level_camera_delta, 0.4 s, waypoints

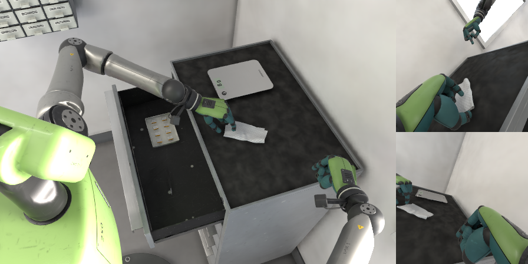R 341 790 442, -22 83 51, 21 -47 85, 0, tips 21 44 80, 18 48 125, 6 43 74, -10 40 66, -22 38 60. L 96 857 631, 41 91 -8, -89 42 18, 23, tips 15 -21 125, 15 -74 126, 7 -44 71, -10 -41 65, -21 -39 59. Camera 1049, 0 81 58, 100 0 0

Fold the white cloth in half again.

R500500499501501500500t500501501i500501500m500500500r500500500l500500500 L499496500500500500501t500501499i500501499m500500503r500500501l500500501
